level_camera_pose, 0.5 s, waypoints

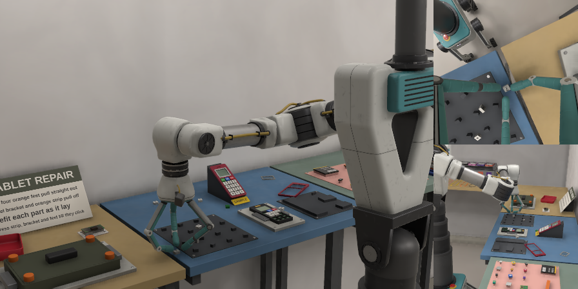R -96 621 1300, 0 100 0, -94 0 35, 22, tips 0 -17 168, 15 8 168, -15 9 168. Base. Camera 608, 0 26 97, 100 1 0
R476655575500600500406500535022t500500500i500500500m500500500 B500500500

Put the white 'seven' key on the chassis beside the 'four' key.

R476657575500600500406500534022
